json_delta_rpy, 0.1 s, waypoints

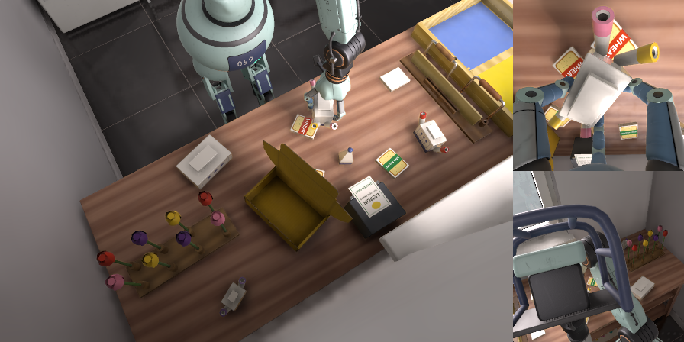R 373 103 107, 0 0 -100, 54 84 0, 69, tips 0 -46 146, 34 20 146, -36 21 146. Base. Camera 758 -336 1007, -32 15 -93, 50 86 -3

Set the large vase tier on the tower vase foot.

{"arm": {"position": {"x": -50.9, "y": -90.9, "z": 4.5}, "rotation": {"roll": -0.5, "pitch": 0.5, "yaw": -12.5}, "grip": 0.38, "thumb": {"thumb_x": 0.0, "thumb_y": 28.1, "thumb_z": -7.0}, "index": {"index_x": -16.0, "index_y": -18.0, "index_z": -7.0}, "middle": {"middle_x": 21.9, "middle_y": -22.5, "middle_z": -9.2}}, "base": {"forward": 0.2, "left": 0.4, "turn_left": 0.0}}
